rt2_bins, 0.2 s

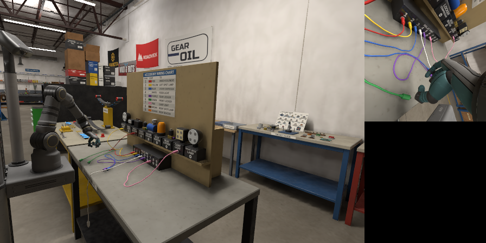R 339 135 982, -16 -12 -98, 57 -82 1, 14, tips 14 20 91, 14 58 92, 6 36 62. Base. Camera -27 -1240 1383, 64 76 -15, 77 -64 4

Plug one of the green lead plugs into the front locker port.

0 102 148 114 116 143 148 209 128 128 128 128 128 128 128 128 128 128 128 128
